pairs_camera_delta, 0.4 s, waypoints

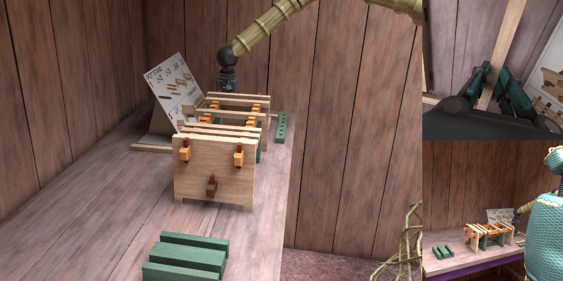R 62 -110 1664, -1 92 40, -97 -10 21, 23. Base. Camera 621, 0 -92 -40

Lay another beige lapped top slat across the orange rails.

position x=-1 y=-146 z=-80 rotation rx=+0.5 ry=+2.7 rz=+1.1 grip=-23
